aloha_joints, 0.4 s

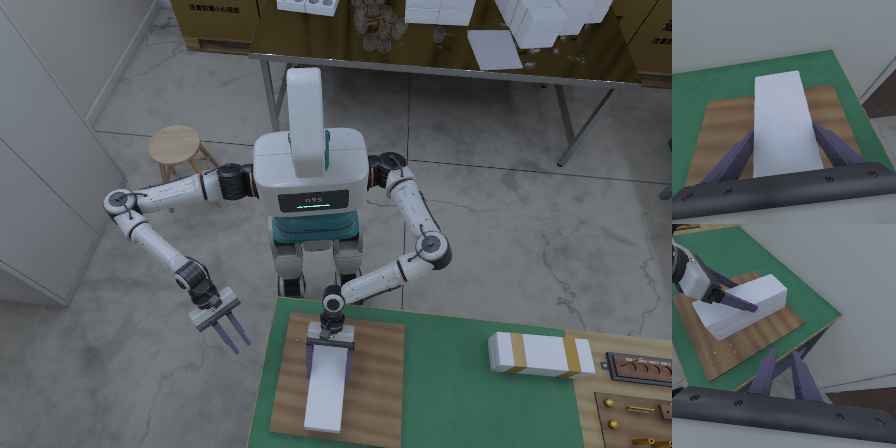R joints 112 77 -113 125 -97 47 16, 490 -241 173, 54 37 -76, 57 -82 0, 27. L joints 98 15 -113 98 -129 60 89, 582 1 90, 64 -13 -76, -20 -98 0, 101. Torso joints 389. Base. Camera 816 -1 1359, -51 5 -86, 9 100 0
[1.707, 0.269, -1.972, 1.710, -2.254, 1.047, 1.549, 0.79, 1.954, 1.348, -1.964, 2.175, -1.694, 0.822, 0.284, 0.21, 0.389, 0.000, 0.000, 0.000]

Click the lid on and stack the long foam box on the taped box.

[1.746, 0.275, -1.953, 1.719, -2.188, 1.063, 1.512, 0.73, 1.957, 1.350, -1.962, 2.178, -1.692, 0.825, 0.284, 0.21, 0.388, 0.000, 0.000, 0.000]
